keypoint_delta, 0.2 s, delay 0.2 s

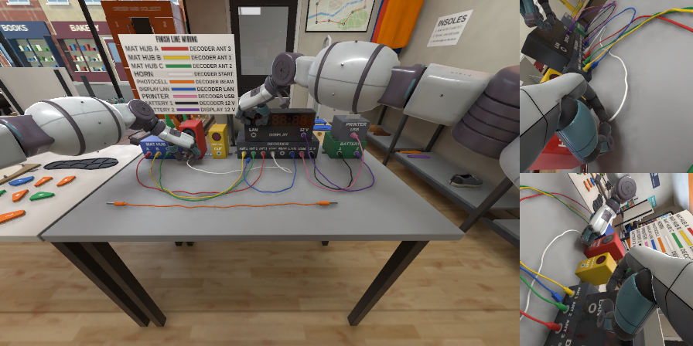R -27 214 696, 2 86 52, -99 -7 15, 6, tips 24 39 133, 27 77 135, 9 54 93. L -313 376 682, 0 95 30, -99 4 -13, 0, tips 24 -46 134, 27 -69 136, 9 -54 92. Base. Head 0 33. Camera 398, 0 55 84, 100 0 0

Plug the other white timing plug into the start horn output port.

R500500500504501500495500501t500500500i499500500m500499500 L500500515t503483491i503518489m500500494 B500500500
